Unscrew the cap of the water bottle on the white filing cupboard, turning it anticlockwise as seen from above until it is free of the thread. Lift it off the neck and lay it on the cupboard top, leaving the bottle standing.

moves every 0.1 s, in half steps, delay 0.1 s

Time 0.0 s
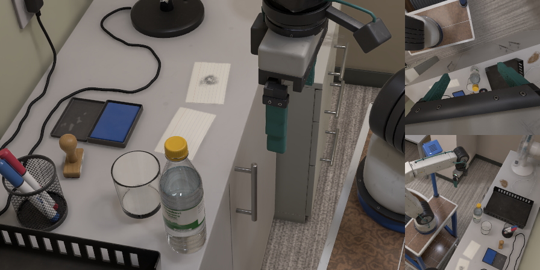C545 R516635394500600500463500407110

hold
R494502503500508500500
R485506508500522500500
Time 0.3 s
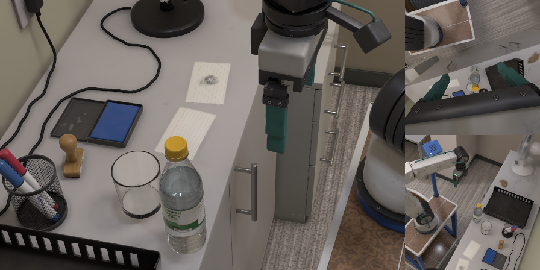C545 R516635394500600500463500407110

R474512514500538500500
R464516519500554500500
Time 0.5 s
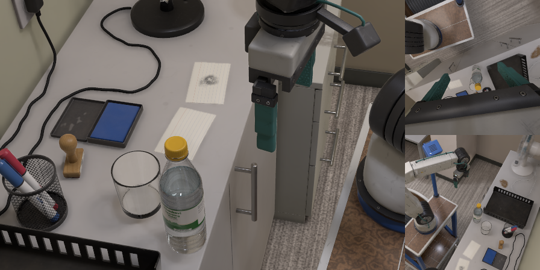C545 R514636396500600500453500412110

R453522527500570500500
R446526532500582500460
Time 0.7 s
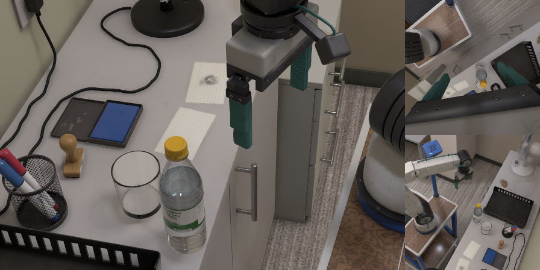C545 R510638398500600500434500425110

R442530533500588502460
R442532533502590502460
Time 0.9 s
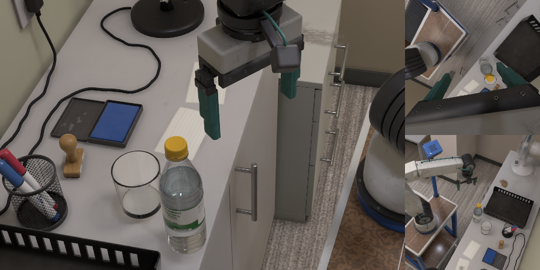C545 R503641402500600499413500450090

R444532532502590500488
R444534530500588500500
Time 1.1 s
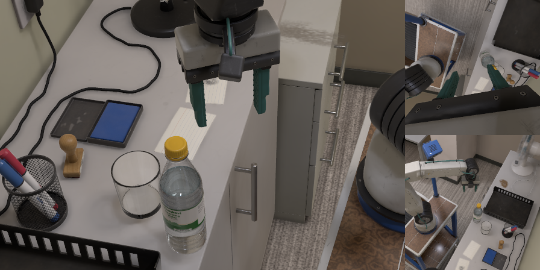C545 R497645405500600500401500483062

R446536530500588502500
R448540530500588502500
